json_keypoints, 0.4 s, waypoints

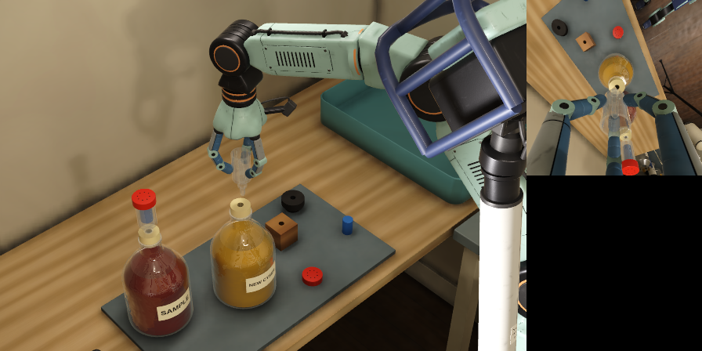R 509 184 1114, 0 1 -100, -50 87 1, 29, tips 0 -21 145, 20 12 145, -20 11 146. Camera -452 972 2145, 57 -50 -65, -67 -74 -2
{"arm": {"points": [508.1, 181.8, 1234.1, 520.8, 162.5, 1113.8, 496.6, 204.6, 1114.3], "thumb": [0.0, -21.0, 145.1], "index": [19.5, 11.9, 145.4], "middle": [-19.9, 11.2, 145.5]}}

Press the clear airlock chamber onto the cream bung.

{"arm": {"points": [506.5, 189.8, 1232.6, 515.0, 177.5, 1112.4, 498.4, 206.5, 1112.9], "thumb": [0.0, 5.2, 129.9], "index": [-15.4, -8.2, 119.4], "middle": [16.1, -7.8, 118.5]}}
